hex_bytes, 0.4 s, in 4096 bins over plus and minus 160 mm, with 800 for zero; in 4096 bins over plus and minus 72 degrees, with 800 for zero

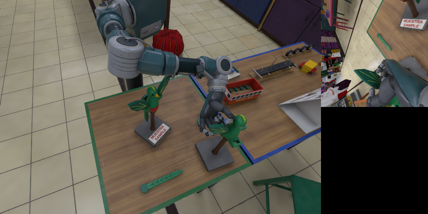R 206 471 245, 31 -1 -95, -54 82 -18, 31, tips 16 16 107, 16 79 108, 6 44 71, -10 40 63, -22 40 56. Base. Camera 748, 2 81 58, 100 -3 0

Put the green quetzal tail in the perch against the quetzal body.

94E7C36A8800800800AE68008008008008008008007F38118018018198037FF80D800800800
